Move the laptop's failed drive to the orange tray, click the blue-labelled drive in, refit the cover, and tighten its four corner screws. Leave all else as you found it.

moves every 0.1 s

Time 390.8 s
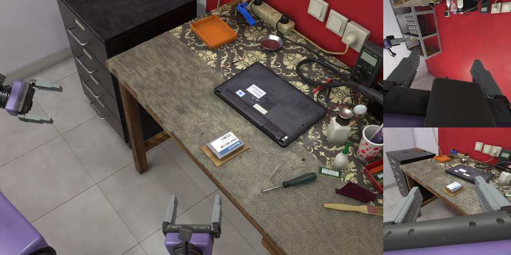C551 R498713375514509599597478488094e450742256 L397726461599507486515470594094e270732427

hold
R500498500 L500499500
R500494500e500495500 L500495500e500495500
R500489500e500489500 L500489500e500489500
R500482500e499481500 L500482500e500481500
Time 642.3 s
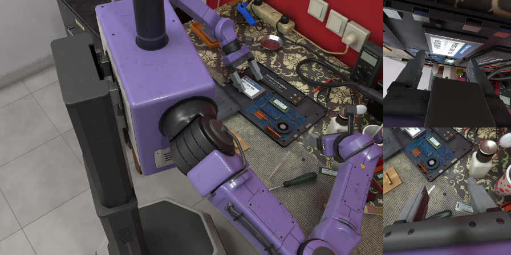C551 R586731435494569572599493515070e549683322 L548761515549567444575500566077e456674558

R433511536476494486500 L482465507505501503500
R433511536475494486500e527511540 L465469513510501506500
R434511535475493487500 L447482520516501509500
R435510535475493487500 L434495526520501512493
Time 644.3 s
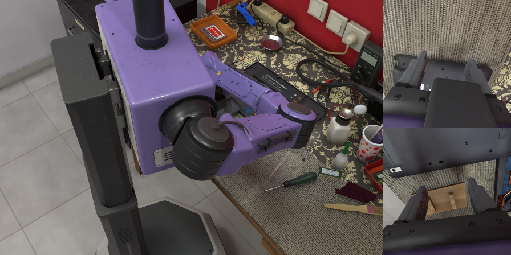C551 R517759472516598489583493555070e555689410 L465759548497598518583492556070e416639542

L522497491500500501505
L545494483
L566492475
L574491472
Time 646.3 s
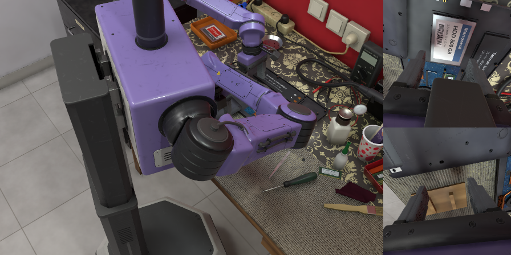C551 R517759472516598489583493555070e555689410 L549759515510599487576501565075e470681556

L501502500
L501509500500499499500
L501517500
L501520500
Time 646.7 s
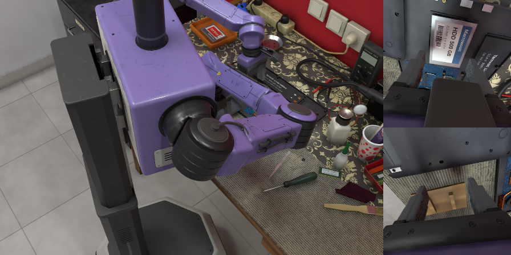C551 R517759471515598489583493555070e555689410 L549762515511599487575501566075e470682555

L501518501500500499500
L501515500
L500512500
hold
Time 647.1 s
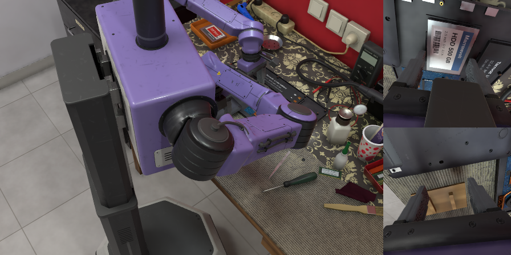C551 R517759472515598489583493555070e555689410 L549766515511598487575500566075e471684555

hold
hold
L500501500500500500460
L500501500500500500460
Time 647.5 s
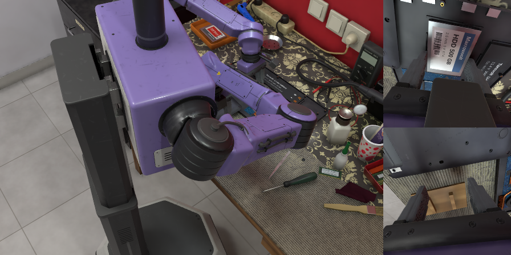C551 R517759471515598489583493555070e555689410 L549767515511598487575500566069e471684554

L500500501500500499460
L500500501500500499490
L500500501500500499490
L500501500500500500490
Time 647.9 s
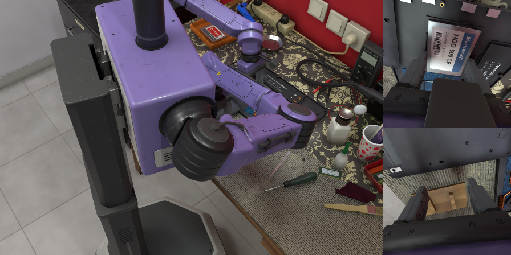C551 R517759471515598489583493555070e555689410 L549767515512598486575500566069e471684555

hold
hold
hold
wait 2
L500499500
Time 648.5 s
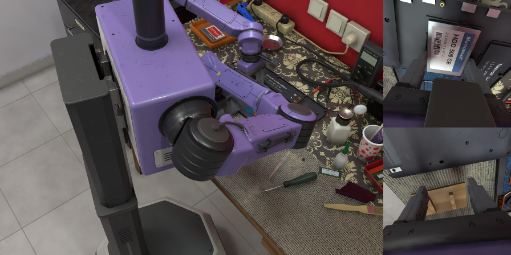C551 R517759471515598489583493555070e555689410 L549767515511598486575500566069e471684555

L500497500
L501495500
L501493500
hold
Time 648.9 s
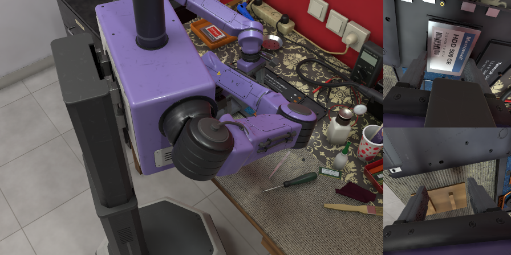C551 R517759472515598489583493555070e555689410 L549766515512598486575500566069e471683555

L500497500
L500500500
L500503500
L500504500
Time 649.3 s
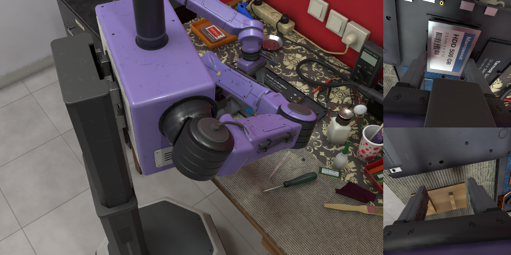C551 R517759472515598489583493555070e555689410 L549766515512598486575500566069e471683555

L499505500
hold
L500503500
hold
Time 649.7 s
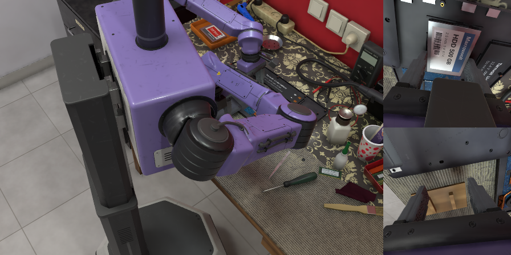C551 R517759471515598489583493555070e555689410 L549767515511598486575500566069e471684555

hold
hold
L500501500500500500510
L500501500500500500506
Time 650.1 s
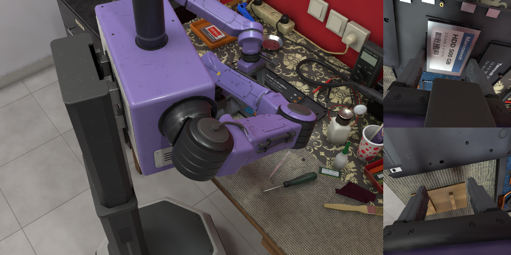C551 R517759471515598489583493555070e555689410 L549767515511598486575500566079e471684555

hold
hold
L501499500
L501495500
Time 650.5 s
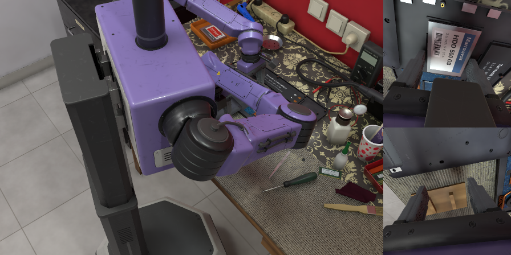C551 R517759471515598489583493555070e555689410 L549767515511598486575501566076e471684555

L501491500
L500490501
hold
hold
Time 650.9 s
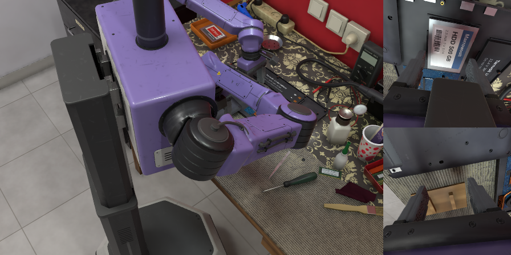C551 R517759471515598489583493555070e555689410 L549765515511598486575500566075e471683555

hold
hold
L501500499500500500471
hold
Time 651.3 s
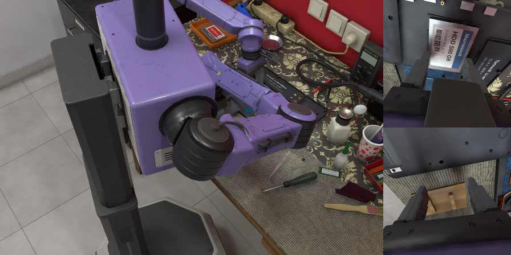C551 R517759472515598489583493555070e555689410 L549765515511598486575501566047e471683555

hold
L500500500
L500501500
L500504500
L499506500
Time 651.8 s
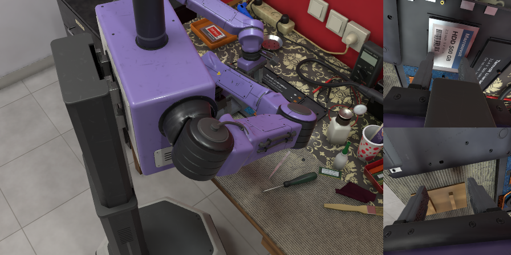C551 R517759472515598489583493555070e555689410 L549765515511598486575501566046e471683555

L500506500
L500505500
L500504500
L500505500
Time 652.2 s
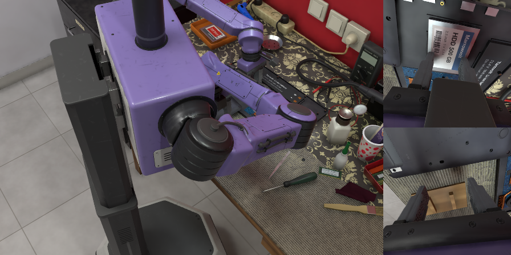C551 R517759471516598490583493555070e555689410 L549766515511598486575500566046e471683555

L500506500
L500507500
hold
L500508500
hold
L500509500
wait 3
L499510500
hold
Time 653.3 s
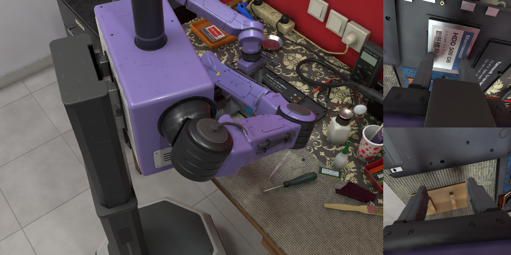C551 R517759471516598490583493555070e555689410 L549766515511598487575500566046e471683555

L499511500
hold
L500511501
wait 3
L500509500e497506498
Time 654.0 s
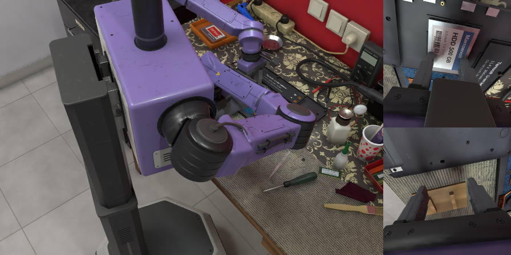C551 R517759471516598490583493555070e555689410 L549766515511598486575501566046e472683555

L500506500
L500504500
L500502500
L500500500500500499500
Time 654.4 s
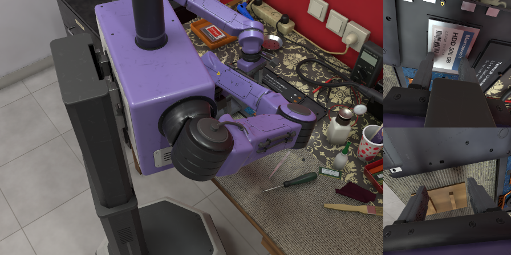C551 R517759471516598489583493555070e555689410 L549766515511598486575501566046e471684554

L500496500
L500488500
L498478501
L485469506501500500500
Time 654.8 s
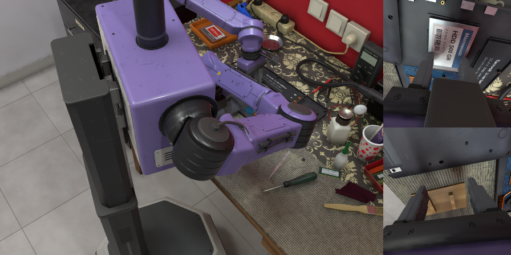C551 R517759472515598489583493555070e555689410 L549764515511598486575500566046e470683555

L469465512503501501524
L448475520506501502500
L433487526508502504500
L423499530509503504500
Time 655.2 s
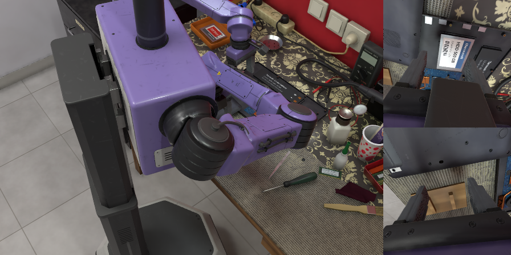C551 R517759471515598489583493555070e555689410 L537755520510599491576498565070e459674558

L418504532509503505500
L416506532510503505500
L416507532509503505500
L416506532509503505500
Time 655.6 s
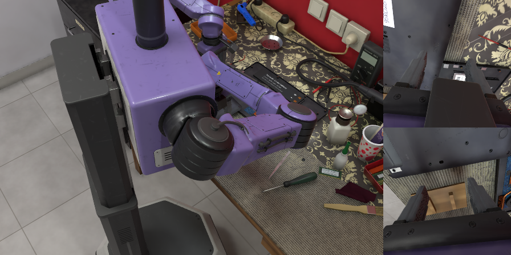C551 R517759472515598489583493555070e555689410 L512756530506600501578495562070e440662557

L417506533509503505500e451453480
L416506532509503506500e458450478
L416506532509503506500
L417505532509503506500
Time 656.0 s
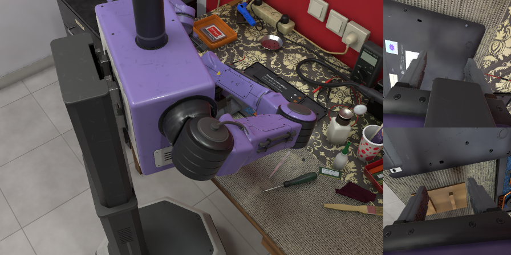C551 R517759472515598489583493555070e555689410 L486758540501599510580493559070e425647551

L421505531509503505500
L441503522
L465501513504502502500
hold
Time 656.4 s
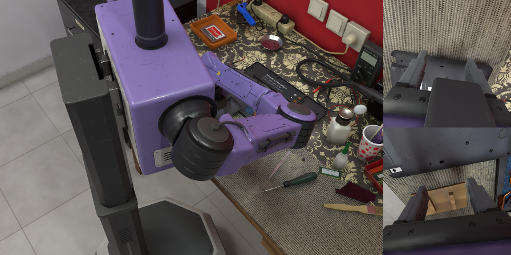C551 R517759471515598489583493555070e555689410 L467760547498598517582492557070e419637544

hold
hold
hold
R499506499500499500500 L500507500
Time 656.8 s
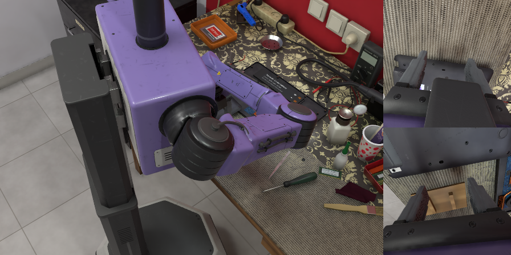C551 R517759472515598489583493555070e555689410 L465760548497598518583492556070e418637543

R499513499 L500513500
R499518499500499499500 L500518501500499501500
R499520500 L500520501
R499521500 L500520500
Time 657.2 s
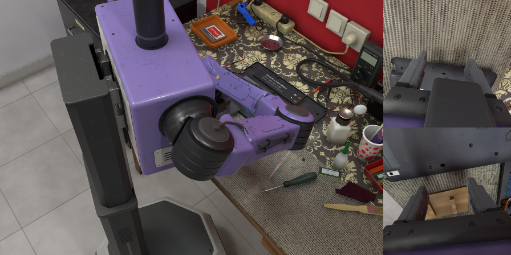C551 R517764471516598489583492556070e554691410 L465764548496598518582492556070e420641546

R499520500 L500519500
R498515501 L501514498
R497508503 L502508497
R497503505e495506501 L503503495
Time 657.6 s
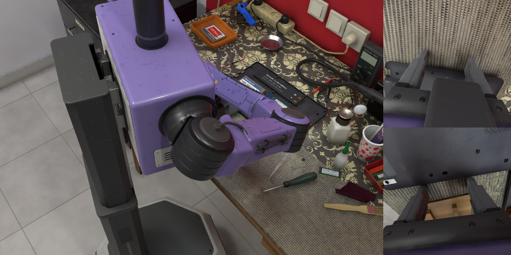C551 R516769472516598489583492556070e552693410 L465769548496598518582493556070e422645548

R497501505e495505502 L503501494
R497500504e497504501 L503500495
Re498502501
hold
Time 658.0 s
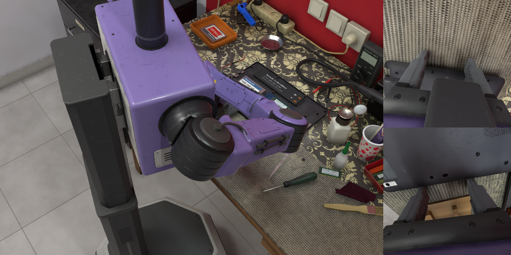C551 R516769472517598489583492556070e551694410 L465769548495598520582493556070e423645549

L503500495499500499500
hold
hold
hold
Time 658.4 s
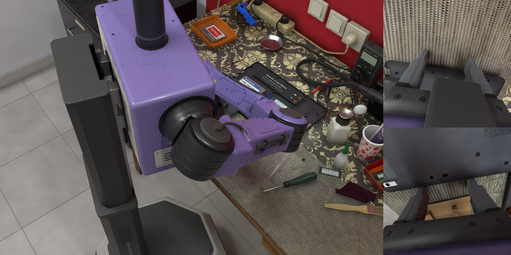C551 R516769472517598488583492556070e551694411 L465769548495598520582493556070e423646549

R497497503 L504497495
R497494503 L504494495
R497489503 L504489495
R499484503 L505484495
R509478502502499502500 L514480493
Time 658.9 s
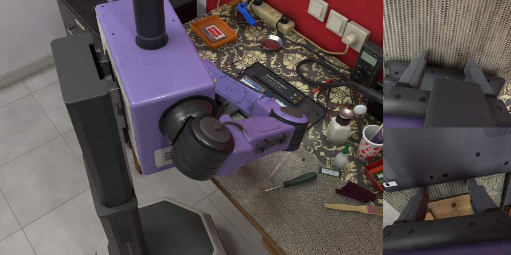C551 R516767472517598488583492556070e552693411 L465767548495598520582493556070e422644548

R524476501501498502500 L527478490498499499500
R547480499 L547482487497498500500
R567487498500497503500 L565489484497497500500
R580493496500496504500 L577495481497496501500
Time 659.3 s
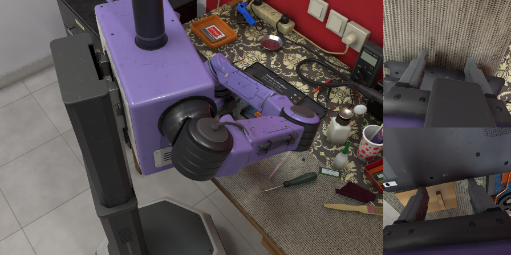C551 R527761471517598488581493558070e558688406 L475761546494598519581494558070e423646549

R587496496499496504500 L583497480497496501500
R588497495499496504500e517490473 L585498480497496501500
R589497495499496503500 L586497480497496500500
R589497495500496503500 L586498479496496500500
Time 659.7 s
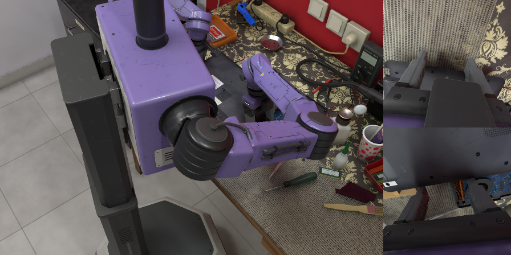C551 R551761470515598487579496561070e564684398 L496761542490598518579497561070e439662557

R588498495500496503500 L585497479497496500500e565546505
R583498496500496504500 L580498480497496500500
R574500496 L572498481497497500500
R554503498501497503500 L555503485
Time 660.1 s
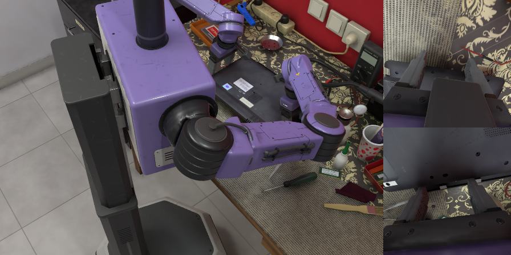C551 R582761467513598486576500565070e566681396 L523761537487598515576500565070e458675558

R534507499 L537507489498499499500
R516509501501499501500 L521509492
R505510503 L511509495
L506506496
